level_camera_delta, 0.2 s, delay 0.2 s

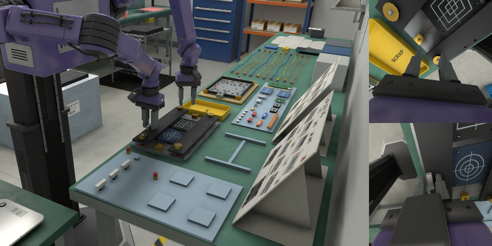R -105 548 1108, 0 100 0, 90 0 -44, 25. L 31 517 1271, 0 100 0, -98 0 -20, 40. Base. Camera 597, 2 44 90, 100 -4 0

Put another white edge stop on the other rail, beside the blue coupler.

R495477485500500500500 L500500500
